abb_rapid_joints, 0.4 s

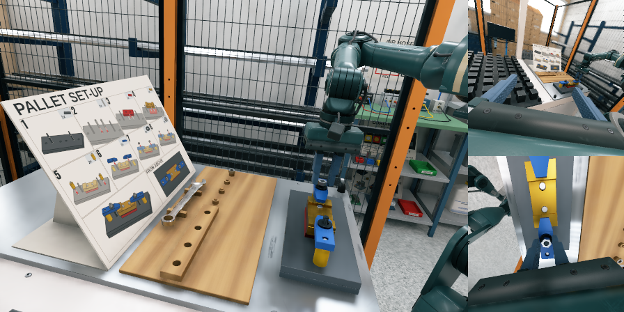R joints 32 96 -45 137 -96 78 -13, 277 -348 102, 0 0 -100, 85 -53 0, 24. L joints 18 35 22 103 -66 89 -47, 439 278 287, 31 -95 -7, -95 -31 3, 110. Torso joints 476. Base. Camera 751 78 376, -46 -81 -37, -88 46 8
T_ROB_R: MoveAbsJ [32.4,95.6,-44.7,137.5,-96.0,78.3,-13.3], vmax, fine, tool0;
T_ROB_R: g_MoveTo 24.2;
T_ROB_L: MoveAbsJ [17.8,34.6,22.2,103.3,-65.7,88.8,-47.4], vmax, fine, tool0;
T_ROB_L: g_MoveTo 110.0;
Set_torso [475.5];
Set_base [0.0,0.0,0.0];

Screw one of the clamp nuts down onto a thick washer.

T_ROB_R: MoveAbsJ [38.5,95.4,-50.3,137.5,-95.9,78.8,-67.6], vmax, fine, tool0;
